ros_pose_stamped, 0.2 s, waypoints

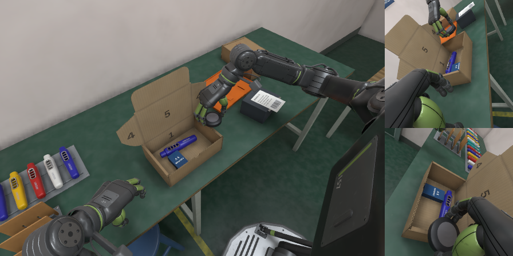R 461 -208 876, -3 -1 -100, 57 82 -2, 58, tips 16 11 124, 24 83 125, 6 84 125, -10 43 56, -22 42 51. L 484 179 897, 7 -14 -99, -16 98 -14, 55, tips 15 -12 124, 24 -82 126, 6 -82 125, -10 -41 66, -22 -39 60. Base. Camera 235 261 1445, 35 -53 -77, -85 -52 -3
right_pose: {position: {x: 0.4612, y: -0.2083, z: 0.8764}, orientation: {x: -0.297, y: -0.955, z: 0.007, w: 0.011}}
right_gripper: {position: 0.0577}
right_thumb: {thumb_x: 0.0156, thumb_y: 0.0111, thumb_z: 0.1243}
right_index: {index_x: 0.0241, index_y: 0.0833, index_z: 0.1253}
right_middle: {middle_x: 0.0064, middle_y: 0.0841, middle_z: 0.1249}
right_ring: {ring_x: -0.0097, ring_y: 0.0430, ring_z: 0.0558}
right_little: {little_x: -0.0219, little_y: 0.0417, little_z: 0.0508}
left_pose: {position: {x: 0.4836, y: 0.1788, z: 0.8971}, orientation: {x: -0.083, y: 0.994, z: -0.070, w: 0.028}}
left_gripper: {position: 0.0552}
left_thumb: {thumb_x: 0.0147, thumb_y: -0.0119, thumb_z: 0.1243}
left_index: {index_x: 0.0240, index_y: -0.0820, index_z: 0.1255}
left_middle: {middle_x: 0.0063, middle_y: -0.0823, middle_z: 0.1251}
left_ring: {ring_x: -0.0097, ring_y: -0.0407, ring_z: 0.0657}
left_little: {little_x: -0.0216, little_y: -0.0387, little_z: 0.0598}
base: {forward: 0.0000, left: 0.0000, turn_left: 0.000}

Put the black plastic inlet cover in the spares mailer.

right_pose: {position: {x: 0.4705, y: -0.1620, z: 0.8673}, orientation: {x: -0.229, y: -0.973, z: 0.003, w: 0.012}}
right_gripper: {position: 0.0431}
right_thumb: {thumb_x: 0.0177, thumb_y: 0.0312, thumb_z: 0.1214}
right_index: {index_x: 0.0227, index_y: 0.0682, index_z: 0.1236}
right_middle: {middle_x: 0.0063, middle_y: 0.0786, middle_z: 0.1242}
right_ring: {ring_x: -0.0098, ring_y: 0.0432, ring_z: 0.0556}
right_little: {little_x: -0.0216, little_y: 0.0417, little_z: 0.0508}
left_pose: {position: {x: 0.4834, y: 0.1789, z: 0.8970}, orientation: {x: -0.083, y: 0.994, z: -0.070, w: 0.028}}
left_gripper: {position: 0.0554}
left_thumb: {thumb_x: 0.0148, thumb_y: -0.0120, thumb_z: 0.1238}
left_index: {index_x: 0.0241, index_y: -0.0818, index_z: 0.1255}
left_middle: {middle_x: 0.0064, middle_y: -0.0821, middle_z: 0.1251}
left_little: {little_x: -0.0214, little_y: -0.0386, little_z: 0.0598}
base: {forward: 0.0001, left: -0.0001, turn_left: 0.000}
